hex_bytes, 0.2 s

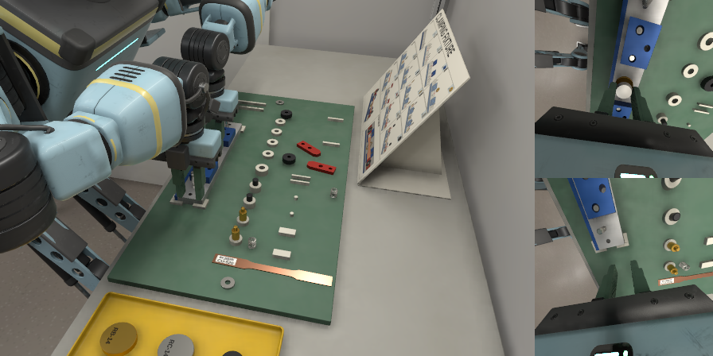R -124 492 604, 0 100 -1, 98 0 -21, 25. L -106 506 783, 0 100 -1, 98 0 -21, 27. Base. Camera 1385, 2 61 80, 100 -3 0

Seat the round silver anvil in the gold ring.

800800800800800800C638037FD85F800800800FFF800800800
